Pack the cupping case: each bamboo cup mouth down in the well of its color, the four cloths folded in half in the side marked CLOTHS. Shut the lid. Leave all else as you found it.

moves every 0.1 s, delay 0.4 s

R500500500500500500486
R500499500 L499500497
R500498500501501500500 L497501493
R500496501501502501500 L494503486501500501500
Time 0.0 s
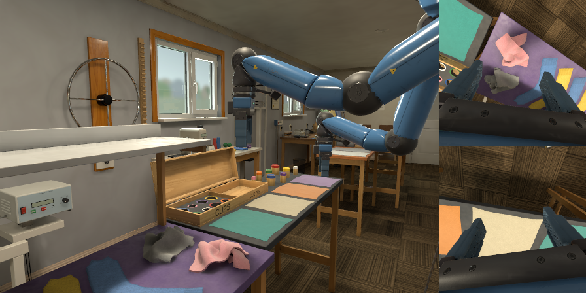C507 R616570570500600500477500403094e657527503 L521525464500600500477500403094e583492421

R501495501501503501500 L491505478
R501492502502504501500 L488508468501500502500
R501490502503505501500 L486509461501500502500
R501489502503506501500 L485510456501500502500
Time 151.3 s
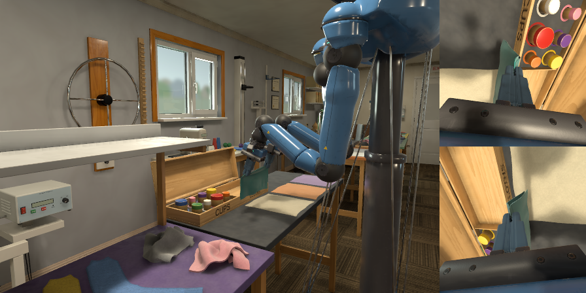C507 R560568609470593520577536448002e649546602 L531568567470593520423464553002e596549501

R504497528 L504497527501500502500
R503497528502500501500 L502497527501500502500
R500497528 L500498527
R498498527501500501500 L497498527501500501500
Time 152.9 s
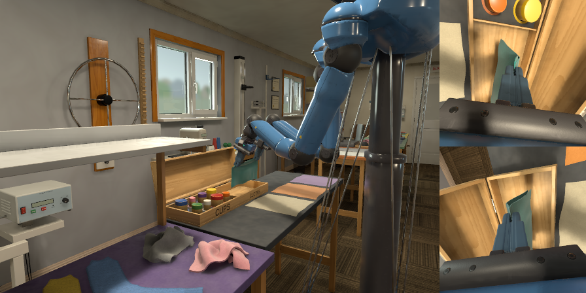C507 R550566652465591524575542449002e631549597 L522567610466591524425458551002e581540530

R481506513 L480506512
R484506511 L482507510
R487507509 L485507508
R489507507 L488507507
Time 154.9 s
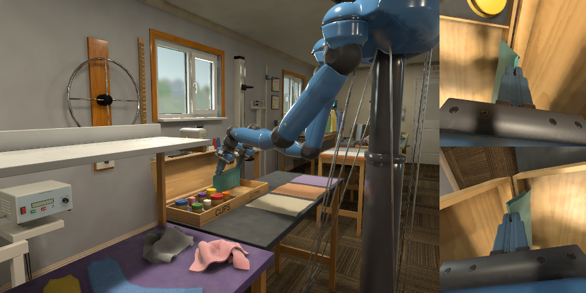C507 R528580667465591524575542449002e612548609 L500580625465591524425458551002e566526545

R502502499 L501502498
R503504498 L502504497
R505506497 L503506496
R506508496 L504508495
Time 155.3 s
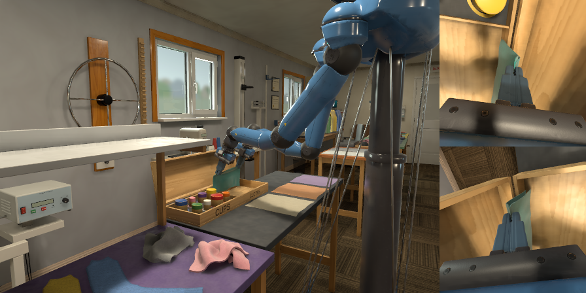C507 R528580667465591524575542449002e612548609 L500580625465591524425458551002e566526545

R507508495 L506508495
R509509494 L507508494
R509509494 L507509494
R509508494 L507509494
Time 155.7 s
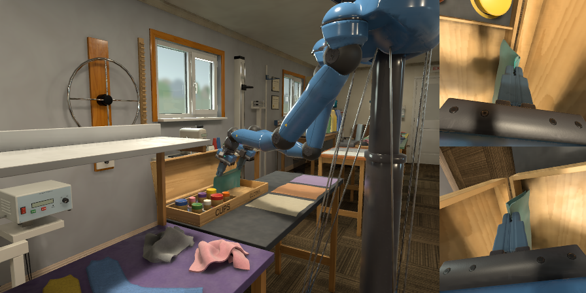C507 R529582666465591524575542449002e614548608 L501582624465591524425458551002e567527544

R509508495 L508509494
R509509495 L508509493
R509508494 L508508494
R509508494 L508509494
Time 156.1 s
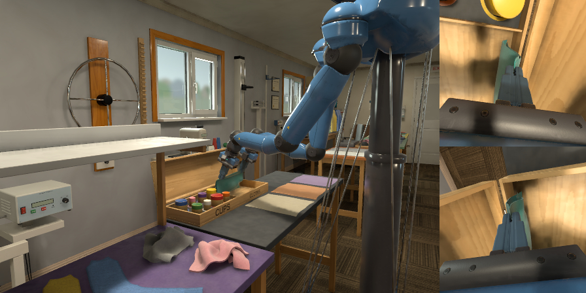C507 R533586663465591524575542449002e618549605 L505586621465591524425458551002e570530541

R509509494 L508509493
R509509494 L508509493499500500500
R509509494499500499500 L507509494
R508509495 L507509494
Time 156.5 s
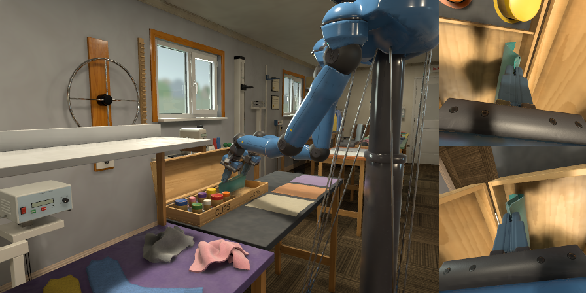C507 R536589661465591524575542449002e621549603 L508590620465591524425458551002e572533539

R509509495 L508510494
R509509495 L507509494499500499500
R509509495500500499500 L507509494
R509509494 L508510494
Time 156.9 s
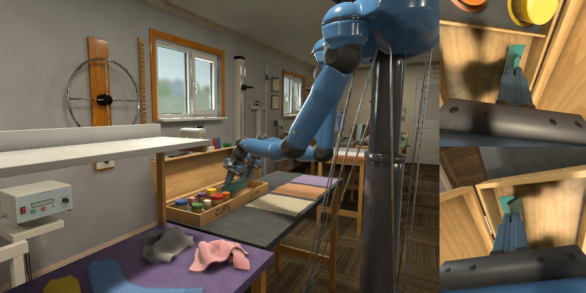C507 R540593659466591523575541449002e625549601 L511593617466591523425458551002e574535537

R508509494 L508510494
R508509495 L507509494
R508509495500500499500 L507509494
R508510495 L507509495499500499500
